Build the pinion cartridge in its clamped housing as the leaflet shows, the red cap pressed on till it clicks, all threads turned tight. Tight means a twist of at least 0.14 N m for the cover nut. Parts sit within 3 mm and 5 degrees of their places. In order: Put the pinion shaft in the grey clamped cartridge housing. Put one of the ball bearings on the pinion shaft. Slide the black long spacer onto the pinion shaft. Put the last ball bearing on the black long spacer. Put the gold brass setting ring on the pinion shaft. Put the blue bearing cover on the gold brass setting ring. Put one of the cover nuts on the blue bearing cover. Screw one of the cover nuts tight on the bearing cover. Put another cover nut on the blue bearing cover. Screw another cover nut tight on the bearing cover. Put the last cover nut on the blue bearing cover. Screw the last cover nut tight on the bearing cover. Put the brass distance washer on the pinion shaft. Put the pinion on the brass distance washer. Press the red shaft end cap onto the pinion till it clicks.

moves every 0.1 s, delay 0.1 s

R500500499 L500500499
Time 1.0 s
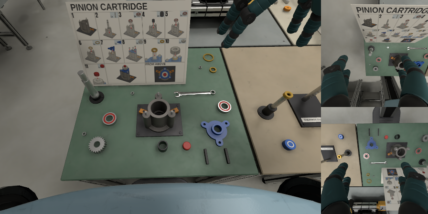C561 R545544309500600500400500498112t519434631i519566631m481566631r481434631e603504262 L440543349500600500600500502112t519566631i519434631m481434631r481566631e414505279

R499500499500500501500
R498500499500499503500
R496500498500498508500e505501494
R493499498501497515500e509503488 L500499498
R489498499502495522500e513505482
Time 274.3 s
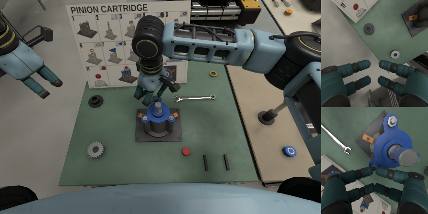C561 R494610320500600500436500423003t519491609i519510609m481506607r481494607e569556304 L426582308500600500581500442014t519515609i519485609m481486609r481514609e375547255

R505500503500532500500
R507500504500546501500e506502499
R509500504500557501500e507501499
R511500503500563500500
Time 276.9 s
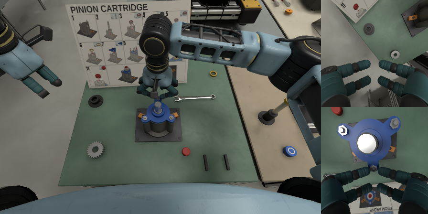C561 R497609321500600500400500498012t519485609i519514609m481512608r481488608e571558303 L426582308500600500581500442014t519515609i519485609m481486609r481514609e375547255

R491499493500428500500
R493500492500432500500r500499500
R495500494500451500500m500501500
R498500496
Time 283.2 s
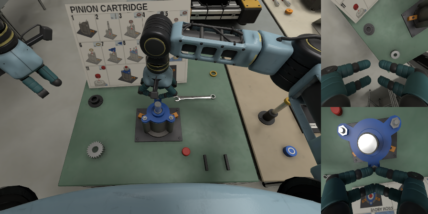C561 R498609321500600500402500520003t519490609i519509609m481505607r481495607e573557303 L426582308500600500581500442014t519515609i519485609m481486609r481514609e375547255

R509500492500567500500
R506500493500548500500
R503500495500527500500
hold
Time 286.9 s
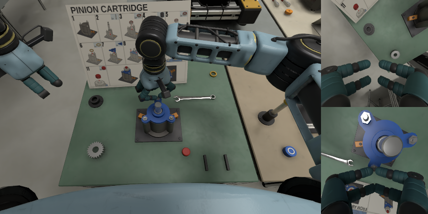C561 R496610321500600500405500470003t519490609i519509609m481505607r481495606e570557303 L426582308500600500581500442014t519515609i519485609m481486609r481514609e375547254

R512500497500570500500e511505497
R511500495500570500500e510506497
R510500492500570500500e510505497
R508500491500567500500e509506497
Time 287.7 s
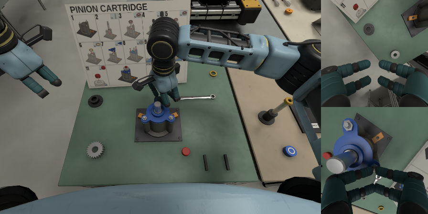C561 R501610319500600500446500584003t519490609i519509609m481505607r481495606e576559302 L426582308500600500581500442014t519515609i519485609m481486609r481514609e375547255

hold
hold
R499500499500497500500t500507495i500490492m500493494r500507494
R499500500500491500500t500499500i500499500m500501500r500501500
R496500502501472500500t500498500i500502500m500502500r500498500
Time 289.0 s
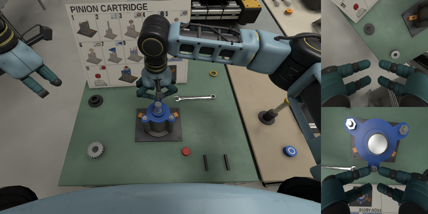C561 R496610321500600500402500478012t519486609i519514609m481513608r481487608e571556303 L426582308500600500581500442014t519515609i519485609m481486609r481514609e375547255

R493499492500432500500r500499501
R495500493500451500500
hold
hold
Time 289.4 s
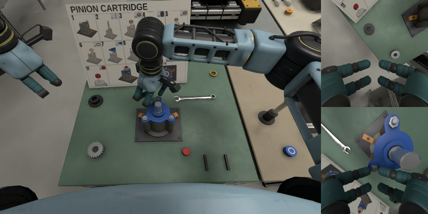C561 R493610319500600500445500417012t519486609i519514609m481514609r481486609e568556304 L426582308500600500581500442014t519515609i519485609m481486609r481514609e375547255

R501499499
hold
R501499499500500500500
hold
R501500499500501500500t500505500i500495500m500495500r500505500
R502500499500502500500
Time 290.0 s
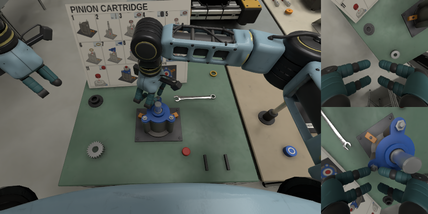C561 R493610319500600500452500412012t519486609i519514609m481514609r481486609e568556304 L426582308500600500581500442014t519515609i519485609m481486609r481514609e375547255

R502500500500504500500t500505500i500495500r500505500
R502500500500504500500t500499500i500495500m500495500r500505500
R501500499500505500500i500495500m500495500r500505500
R501500499501505500500t500501499i500500499m500497500r500503500
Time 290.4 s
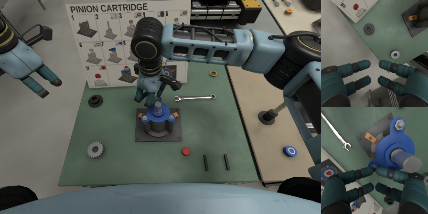C561 R493610319500600500449500414003t519490609i519510609m481509609r481492609e568556304 L426582308500600500581500442014t519515609i519485609m481486609r481514609e375547255

R503500502501516500500t500506496i500494494m500495495r500505495e502497500
R506500504500536500500t500511492i500488489m500489489r500512489
R508500505500555501500t500513490i500483484m500485484r500516484
R510500504500566501500i500482484m500486487r500514486
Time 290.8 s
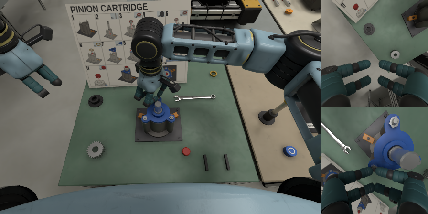C561 R494610320500600500435500424003t519490609i519509609m481506607r481494608e569556304 L426582308500600500581500442014t519515609i519485609m481486609r481514609e375547255

R511500503500569501500
R512500501500570500500e509503498
R512500498500570500500r500513488e509502498
R512500496500570500500e509501498
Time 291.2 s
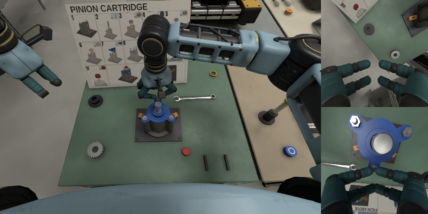C561 R496610321500600500402500480003t519490609i519509609m481505606r481495607e571557303 L426582308500600500581500442014t519515609i519485609m481486609r481514609e375547255

R511500494500570500500
R510500492500570500500
R507500492500558500500
R504500494500537500500
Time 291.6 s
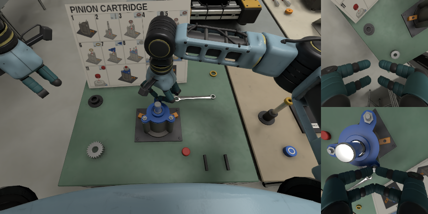C561 R500610320500600500424500564003t519490609i519509609m481505606r481495607e575558302 L426582308500600500581500442014t519515609i519485609m481486609r481514609e375547254

hold
hold
hold
hold
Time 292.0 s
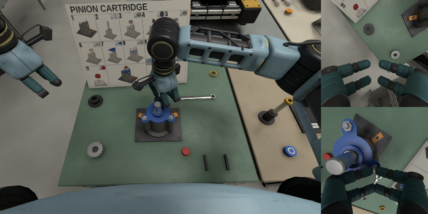C561 R501610319500600500448500586003t519490609i519509609m481505606r481495607e576559302 L426582308500600500581500442014t519515609i519485609m481486609r481514609e375547255

R500500499500498500500t500510492i500486488m500489491r500510491
R499500499500492500500t500504497i500495496m500496497r500504497
R497500502500473500500t500499500i500501500m500501500r500499500
R494500504500452499500t500496500i500503500m500503500r500497500
R491500505501436500500t500495500i500505500m500504499r500496499
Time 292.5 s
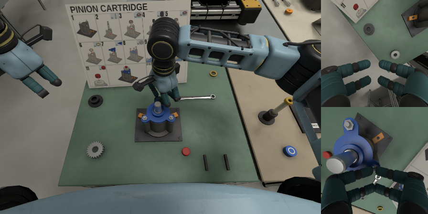C561 R501610319500600500441500581003t519490609i519509609m481506607r481494607e576559302 L426582308500600500581500442014t519515609i519485609m481486609r481514609e375547255

R490499504501430500500m500503499r500497499e488492504
R490499503501428500500t500499500i500502500m500504500r500496500
R490499500500428500500i500501500m500504501r500496501
R490499498500428500500m500504502r500496502
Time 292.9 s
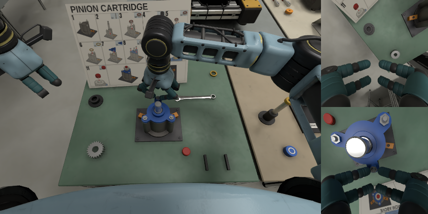C561 R498610321500600500402500519012t519485609i519514609m481510606r481490607e573557303 L426582308500600500581500442014t519515609i519485609m481486609r481514609e375547255

R490499495500428500500
R491500493500428500500m500502502e491495502
R493500492500432500500r500499501
R496500493500451500500
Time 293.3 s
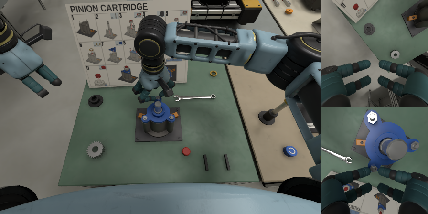C561 R494610320500600500419500441012t519486609i519514609m481513608r481487608e569556304 L426582308500600500581500442014t519515609i519485609m481486609r481514609e375547255

R498499496501473500500
R500499498
hold
hold
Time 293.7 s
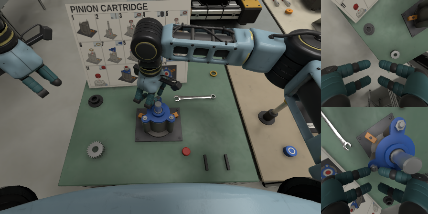C561 R493610319500600500452500413012t519486609i519514609m481514609r481486609e568555304 L426582308500600500581500442014t519515609i519485609m481486609r481514609e375547255

hold
R501499499500502500500t500505500i500495500m500495500r500505500
R501499499500503500500
R501500500500504500500m500495500r500505500
R502500500500505500500t500503500i500495500m500495500r500505500
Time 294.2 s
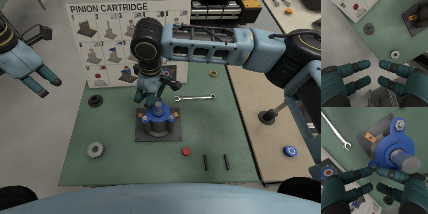C561 R493610319500600500450500413005t519490609i519510609m481510609r481490609e568555304 L426582308500600500581500442014t519515609i519485609m481486609r481514609e375547255

R501500499500505500500t500499500i500497500m500495500r500505500
R502500500500509500500t500501500i500499500m500499500r500501500
R504500502500526501500t500505496i500493494m500494495r500506495
R507500505500546501500t500510492i500487489m500488489r500512489
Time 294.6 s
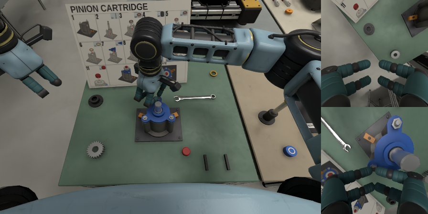C561 R493610319501600500444500417004t519489610i519509609m481507609r481493609e568555304 L426582308500600500581500442014t519515609i519485609m481486609r481514609e375547255

R509500505500561501500t500513488i500483483m500484484r500516484e506501499
R511500504500568500500t500513489i500483484m500486486r500514486
R512500502500570500500i500482484m500486487r500514487
R512500500500570500500
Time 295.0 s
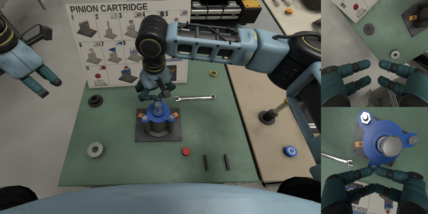C561 R496610321500600500404500470003t519490609i519509609m481505607r481495607e570556303 L426582308500600500581500442014t519515609i519485609m481486609r481514609e375547255

R512500497500570500500
R511500495500570500500
R510500493500570500500e510505497
R509500491500567500500e507502498
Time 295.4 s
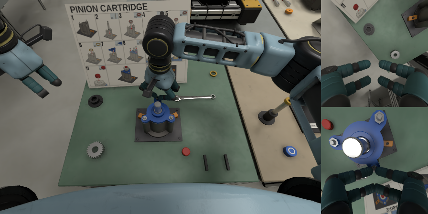C561 R499610321500600500412500548003t519490609i519509609m481505607r481495607e573558302 L426582308500600500581500442014t519515609i519485609m481486609r481514609e375547254

R506500493500548500500e506502498
R503500495
hold
hold
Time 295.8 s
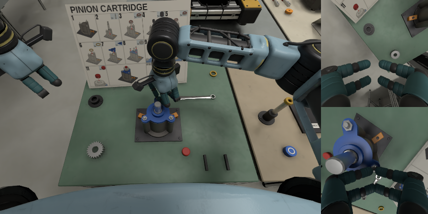C561 R501610319500600500448500585003t519490609i519509609m481505607r481495607e576559302 L426582308500600500581500442014t519515609i519485609m481486609r481514609e375547255

hold
R500500498500500500500
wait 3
R500500499501497500500t500507495i500490492m500492494r500508494
R499500499501491500500t500499500i500499500m500500501r500501500
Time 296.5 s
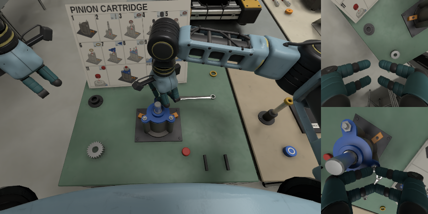C561 R501610319500600500449500586003t519490609i519509609m481505607r481495607e576559302 L426582308500600500581500442014t519515609i519485609m481486609r481514609e375547254

R497500501500472500500t500498500i500502500m500502500r500498500
R494500504500452499500t500495500i500505500m500504499r500496499
R492500505500437499500t500496500
R490499504501430500500t500498500
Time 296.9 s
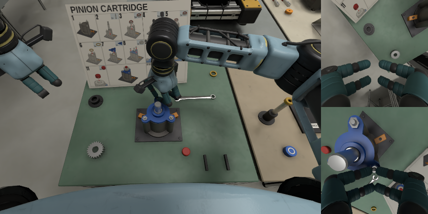C561 R501610320500600500430500571006t519488609i519511609m481508608r481493608e575559302 L426582308500600500581500442014t519515609i519485609m481486609r481514609e375547255

R490499502500428500500m500504501r500496501e490494503
R490499500500428500500m500504502r500495502e490493503
R490500498500428500500e489493503
R490499496500428500500
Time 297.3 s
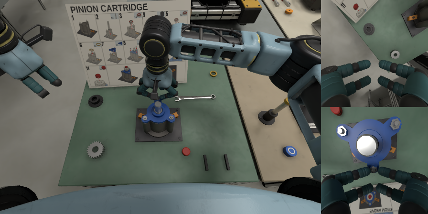C561 R497610321500600500400500498012t519486609i519514609m481511607r481489607e572557303 L426582308500600500581500442014t519515609i519485609m481486609r481514609e375547255

R491500493500428500500m500502501
R493500492500432500500
R495499493500451500500
R498499496
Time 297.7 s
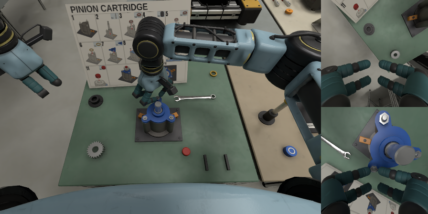C561 R494610320500600500433500426012t519486609i519514609m481514609r481487608e569556304 L426582308500600500581500442014t519515609i519485609m481486609r481514609e375547255

hold
hold
hold
hold
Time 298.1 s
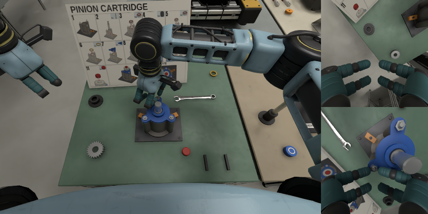C561 R493610319500600500451500413012t519486609i519514609m481514609r481487609e568556304 L426582308500600500581500442014t519515609i519485609m481486609r481514609e375547255

R501500499501501501500t500505500i500495500m500495500r500504501
R501500499501503501500
R501499500500504500500t500505500i500495500m500495500r500505500
R502499500500505500500t500499500i500495500m500495500r500505500
R501500499500505500500t500499500i500501500m500495500r500505500
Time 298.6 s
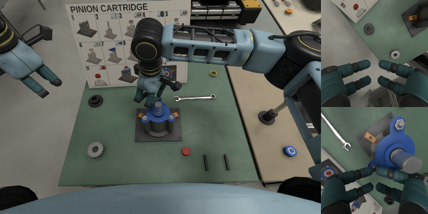C561 R493610319500600500449500414004t519490609i519510609m481509609r481491609e568556304 L426582308500600500581500442014t519515609i519485609m481486609r481514609e375547255

R502500500500508500500t500501500i500499500m500497500r500503500
R504500503500525500500t500506497i500493495m500494495r500506495
R507500505500545500500t500510493i500486489m500488489r500512489e505501499
R509500505500561500500t500513489i500482483m500484484r500516484e506501499
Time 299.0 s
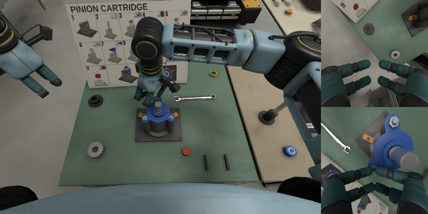C561 R494610320500600500435500424003t519490609i519509609m481506608r481494609e568556304 L426582308500600500581500442014t519515609i519485609m481486609r481514609e375547255

R511500504500568500500m500486486r500514486e507500499
R512500502500570500500i500481483r500514486
R512500499501571500500m500486487r500514487
R512500497501570500500
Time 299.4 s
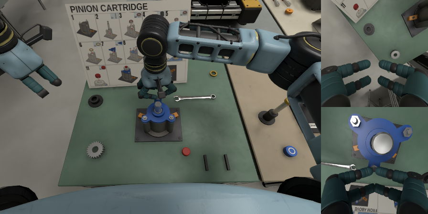C561 R497610321500600499401500490003t519490609i519509609m481505607r481495607e571556303 L426582308500600500581500442014t519515609i519485609m481486609r481514609e375547255

R511500495501570500500
R510500492500570500500e510505497
R509500491500567500500e509505497
R506500492500548500500e506503498
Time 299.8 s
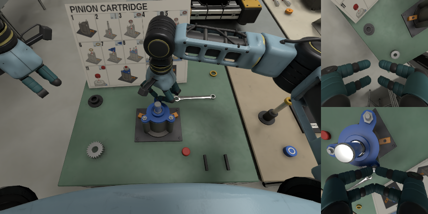C561 R500610320500600500424500564003t519490609i519509609m481505607r481495607e574558302 L426582308500600500581500442014t519515609i519485609m481486609r481514609e375547254

R503500495500526500500
hold
hold
hold
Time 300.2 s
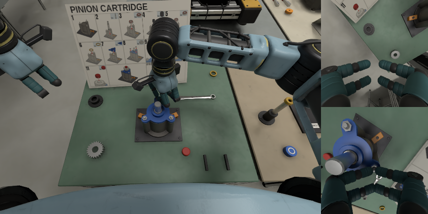C561 R501610319500600500448500585003t519490609i519509609m481505607r481495607e576559302 L426582308500600500581500442014t519515609i519485609m481486609r481514609e375547255

hold
R500500499500497500500t500507495i500490492m500492494r500508494
R499500499500492500500t500501500i500500501m500499500r500499500
R497500501501473500500t500498500i500502500m500502500r500498500
R494500504501452500500t500495500i500505500m500504500r500496500
R492500505501436500500m500504499r500497499
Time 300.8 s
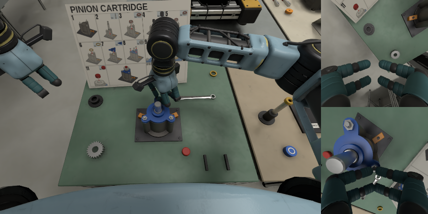C561 R501610319500600500441500581003t519490609i519510609m481506608r481493608e576559302 L426582308500600500581500442014t519515609i519485609m481486609r481514609e375547255

R490500504500430500500t500498500e490494503
R490500502500429500500m500504501r500496501e490493503
R490500500500428500500m500504501r500496501e489494503
R490499498500428500500e488494503
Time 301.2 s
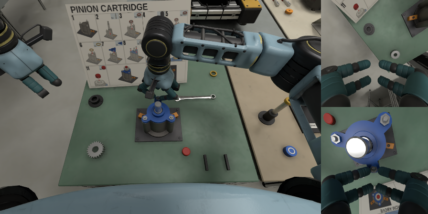C561 R498610321500600500402500519012t519486609i519514609m481510607r481490607e573558303 L426582308500600500581500442014t519515609i519485609m481486609r481514609e375547255

R490499496500428500500m500503501r500498501
R491499493501428500500
R493499492501432500500r500499501
R495499493501451500500
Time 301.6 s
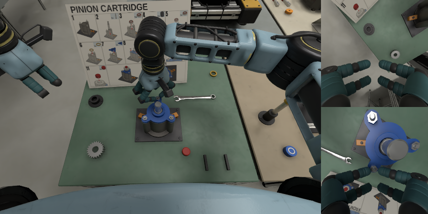C561 R494610320500600500419500441012t519486609i519514609m481514608r481487609e569556304 L426582308500600500581500442014t519515609i519485609m481486609r481514609e375547255

R498499496500473500500
hold
hold
hold
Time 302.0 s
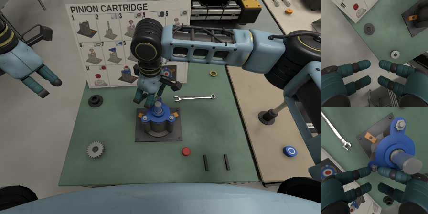C561 R493610319500600500452500412012t519486609i519514609m481514609r481486609e568556304 L426582308500600500581500442014t519515609i519485609m481486609r481514609e375547255

R501500499
R501500499500501500500t500505500i500495500m500496501r500505500
R501500499500502500500
R501500500500504500500t500505500i500495500m500495500r500505500
R501499500500505500500t500499500i500495500m500495500r500505500
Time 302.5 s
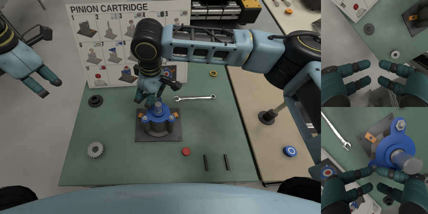C561 R493610319500600500451500413004t519490609i519510609m481511609r481490609e568556304 L426582308500600500581500442014t519515609i519485609m481486609r481514609e375547255

R501500499500505500500t500499500i500500499m500495500r500505500
R502500499500505500500m500495500
R503500501501516500500t500506496i500493495m500494495r500505495
R505500504501536501500t500510493i500486490m500489489r500511489e503499500
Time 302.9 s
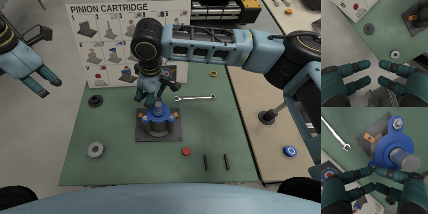C561 R493610319500600500446500416004t519489609i519509609m481507610r481494610e568556304 L426582308500600500581500442014t519515609i519485609m481486609r481514609e375547255

R508500505501555501500t500513489i500482484m500484483r500516483 Le500498499
R510500505500565501500m500485485r500515485
R511500503500569500500m500486487r500514487
R512500501500570500500
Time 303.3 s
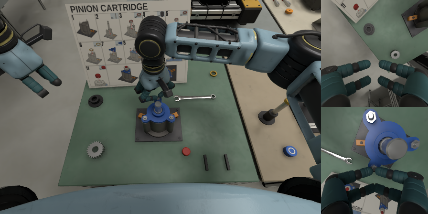C561 R495610321500600500408500461003t519490609i519509609m481505607r481495607e570556303 L426582308500600500581500442014t519515609i519485609m481486609r481514609e375546255

R512500498500570500500
R512500496500570500500
R511500494500570500500
R510500492500571500500e510504497
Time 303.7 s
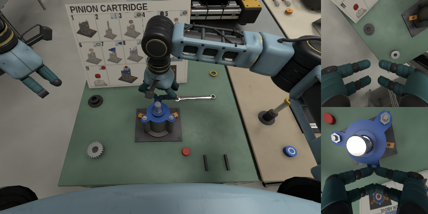C561 R499610321500600500404500529003t519490609i519509609m481505607r481495607e573558302 L426582308500600500581500442014t519515609i519485609m481486609r481514609e375546254

R507500492500559500500
R504500493500537500500
R502500496
R500500497500505500500
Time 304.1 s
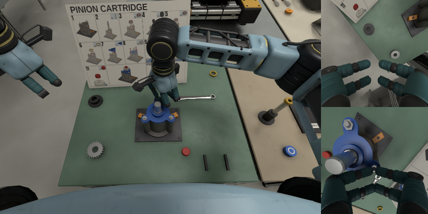C561 R501610319500600500447500585003t519490609i519509609m481505607r481495607e575559302 L426582308500600500581500442014t519515609i519485609m481486609r481514609e375546254

R500500498
hold
Rt500510493i500486488m500489491r500511491
R500500499500497500500t500504497i500495496m500496497r500504497
R499500499500491500500t500499500i500501500m500501500r500499500
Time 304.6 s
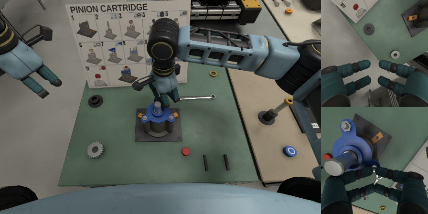C561 R501610319500600500449500586003t519490609i519509609m481505607r481495607e576559302 L426582308500600500581500442014t519515609i519485609m481486609r481514609e375546254

R497500502500472500500t500496500i500503500m500503500r500497500
R494500504500452500500t500495500i500505500m500504499r500496499
R492499505501437500500t500497500i500504500m500503499r500497499
R491499504501430500500m500504500r500495500
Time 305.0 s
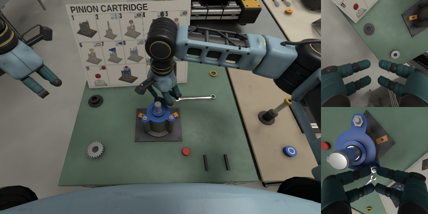C561 R500610320500600499423500564010t519486609i519512609m481509607r481492607e575559302 L426582308500600500581500442014t519515609i519485609m481486609r481514609e375546255

R490499503501428500500m500504501r500496501e490494503
R490500500500428500500m500504502r500496502e490493503
R490500498500428500500e489493503
R490499495500428500500e491495502
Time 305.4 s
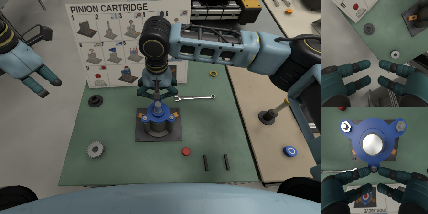C561 R497610321500600500400500498012t519486609i519514609m481512608r481488608e572557303 L426582308500600500581500442014t519515609i519485609m481486609r481514609e375546254

R491499493500428500500e491496502
R493499492500432500500e494498501
R496500494500451500500e495498501
R498499496
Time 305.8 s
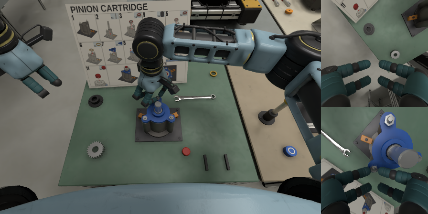C561 R494610319500600500439500420012t519486609i519514609m481514609r481487609e569556304 L426582308500600500581500442014t519515609i519485609m481486609r481514609e375546255

hold
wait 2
R501500499
Rt500505500i500495500m500495500r500505500
R501500499501502500500
